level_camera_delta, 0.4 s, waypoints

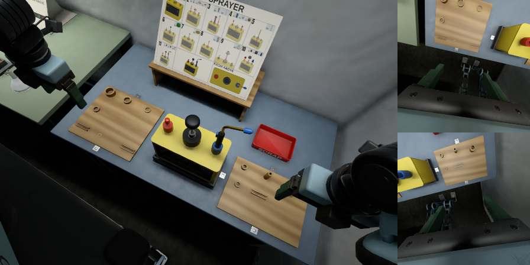R 233 413 62, -1 100 -1, 89 0 -45, 90. L -309 429 323, -1 100 0, 90 1 -44, 90. Base. Camera 769, 5 88 47, 100 -6 0

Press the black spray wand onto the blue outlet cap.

R503513497500499500500 L500500500500499499500 B500499500
